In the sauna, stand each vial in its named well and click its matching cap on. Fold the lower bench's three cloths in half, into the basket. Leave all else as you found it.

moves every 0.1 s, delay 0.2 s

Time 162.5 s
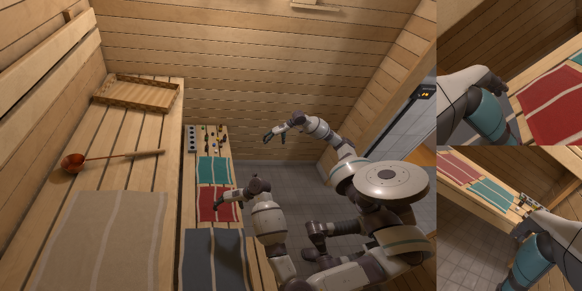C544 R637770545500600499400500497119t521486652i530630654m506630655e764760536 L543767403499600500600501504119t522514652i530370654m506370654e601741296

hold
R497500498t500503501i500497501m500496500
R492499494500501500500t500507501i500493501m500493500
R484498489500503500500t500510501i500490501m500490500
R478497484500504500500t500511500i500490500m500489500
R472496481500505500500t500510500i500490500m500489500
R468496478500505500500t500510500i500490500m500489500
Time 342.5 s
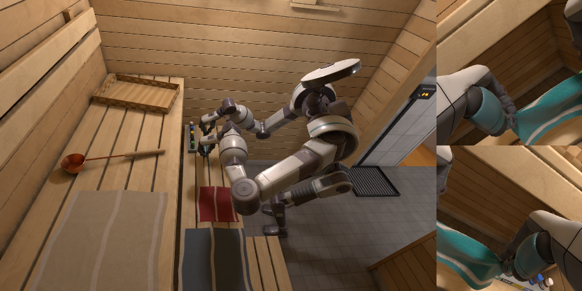C544 R506748533492600500400492499000t521543654i531563655m506563654e617768573 L506748483492600500600508501000t522456653i529435654m506437654e548688369

hold
hold
hold
hold
hold
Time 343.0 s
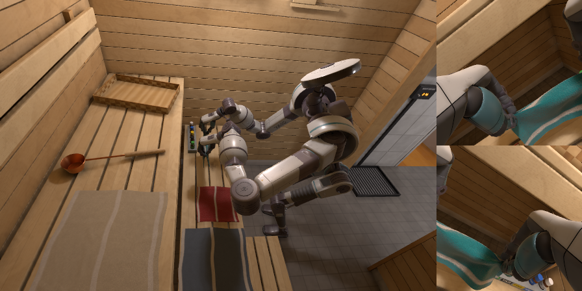C544 R506748533492600500400492499000t521543654i531563655m506563654e617768573 L506748483492600500600508501000t522456653i529435654m506437654e548688369

hold
hold
R498494503500500501500 L498494503500500501500
R496487506500501502500 L495488506500501502500
R494479510500501503500 L492479509500501503500
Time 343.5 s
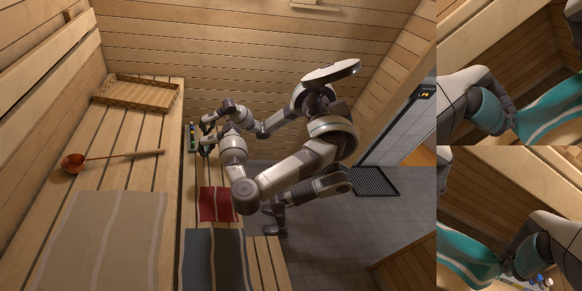C544 R506748533492600500400492499000t521543654i531563655m506563654e617768573 L506748483492600500600508501000t522456653i529435654m506437654e548688369

R493474512500501503500 L490474511500501503500e492487508
R491467515500502504500 L488467514500502504500e490482512
R489462517500502505500 L486463517500502505500e489481513
R489461518501502505500 L485462518500502505500e489482514
R489461518501502505500 L485462517500502505500e490483513
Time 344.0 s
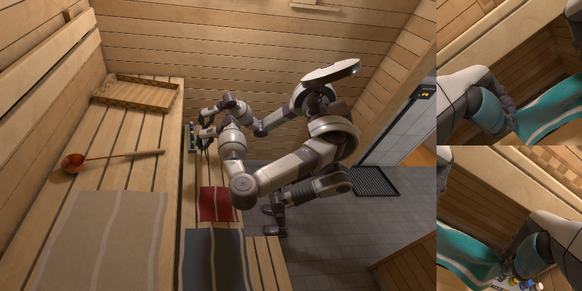C544 R502735539486599500401486502000t521543654i531563655m506563654e610763576 L501735489486599500599514498000t522455653i529435654m506437654e544681374

R489460517500502506500 L486461517500502505500e490482514
R490460516500502506500 L487460516500502505500e491481513
R491460516500502506500 L488459515500502506500e492479513
R492459514501502506500 L489459514500502507500e493480512
R494458513501502506500 L491459513501502507500i500512495e495481509
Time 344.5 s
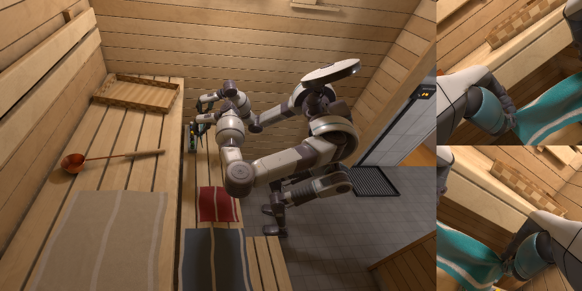C544 R496715548477597501403477505000t521544654i531563655m506564654e599755580 L494715498478598501597522495000t522455653i529435654m506437654e539672381

R495458512501502507500 L492458512501502507500e496481508
R496457511500502508500 L493457510501502508500e497480507
R497458510500502508500 L495458510500501508500e496481509
R497457509501501508500 L495457510500501508500e497479507
R496457509501501507500 L493457510501502507500e498480507
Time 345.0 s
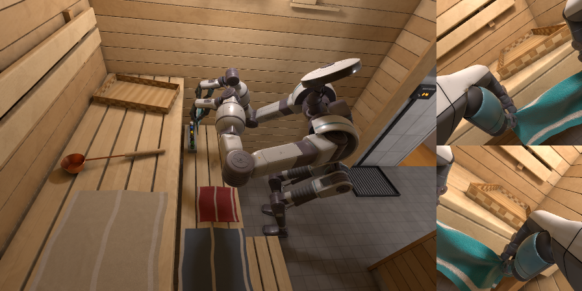C544 R493693554465594503407465508000t521544654i531563655m506564654e589746582 L489693505466594503594535492000t523455653i530435654m506438654e537662386

R494458509501502507500 L491457509501502507500e499481505
R491460509501502507500 L489460508501501507500e498484508
R487460508501501507500 L485459508501501507500e499480507
R484463508500501506500 L483464508500501506500
R480462507500501505500 L478461507500501505500
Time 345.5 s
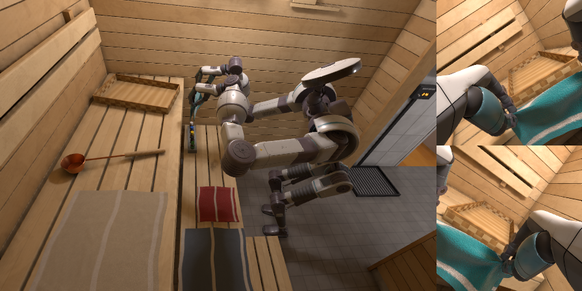C544 R490671559454589505412454510000t520544654i531563655m506564654e580736585 L484671510454589505588546491000t523455653i530435655m506438654e536652390

R478466506501501504500 L476466506501501504500
R475466505501501505500 L473466505501501505500e499486507
R475468505501501505500 L474469505501501505500
R479473505500501504500 L477472504
R483478505500500503500 L482478503500501503500
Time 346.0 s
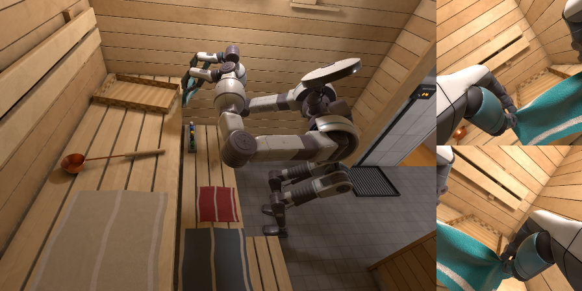C544 R478652562447585507416447511000t520544654i531562655m506564654e569722584 L472652513447585506584553489000t523455653i530435655m506438654e535644394

R489485503500500502500 L488485502
R493491502 L493491502501500502500e500495503
R497495501 L496496500
hold
R500501500500500501500 L500501499
